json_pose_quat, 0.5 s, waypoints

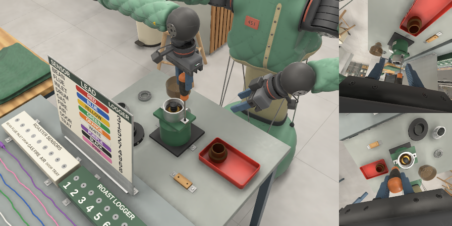R 691 -34 297, 0 -1 -100, -28 -96 1, 28. L 625 124 241, 7 -71 -70, 99 10 0, 56. Camera 1343 394 989, -55 -42 -72, -56 83 -5
{"right": {"position": [0.691, -0.034, 0.297], "rotation": [0.004, 0.990, -0.140, 0.002], "gripper": 0.028}, "left": {"position": [0.625, 0.124, 0.241], "rotation": [0.286, 0.619, 0.685, -0.257], "gripper": 0.056}}

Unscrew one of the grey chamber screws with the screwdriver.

{"right": {"position": [0.690, -0.035, 0.294], "rotation": [0.001, 0.960, 0.281, 0.000], "gripper": 0.000}, "left": {"position": [0.625, 0.124, 0.240]}}
